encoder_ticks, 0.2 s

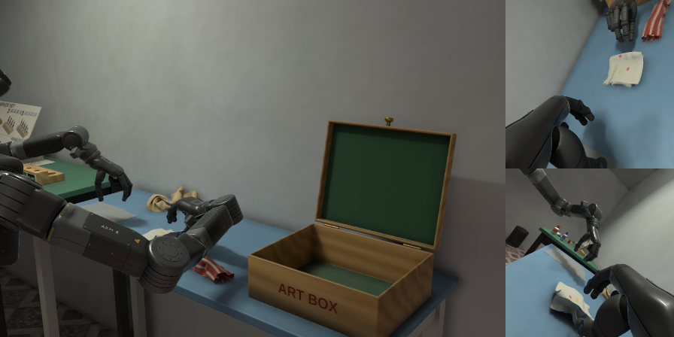R joints 60 43 -43 75 129 -70 -76, 556 -159 72, 6 61 -79, 6 79 61, 38, tips 15 20 125, 24 73 125, 6 73 125, -10 40 66, -21 39 60. L joints 88 48 -70 103 78 -66 9, 550 143 103, 0 0 -100, -71 70 0, 59, tips 15 -10 124, 24 -84 126, 7 -84 125, -10 -41 66, -21 -39 60. Torso joints 172. Base. Camera -427 -1273 615, 74 62 -25, 64 -77 -1
2731,2539,1564,2906,3514,1246,1180,38,15,20,125,24,73,125,6,73,125,-10,40,66,-21,39,60,3044,2591,1253,3221,2940,1302,2151,59,15,-10,124,24,-84,126,7,-84,125,-10,-41,66,-21,-39,60,172,0,0,2048

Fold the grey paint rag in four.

2737,2559,1556,2947,3490,1283,1228,41,15,18,125,24,75,125,6,75,125,-10,40,66,-21,39,60,3045,2590,1252,3222,2931,1300,2166,63,15,-8,124,24,-86,126,7,-86,125,-10,-41,66,-21,-39,60,172,0,0,2048
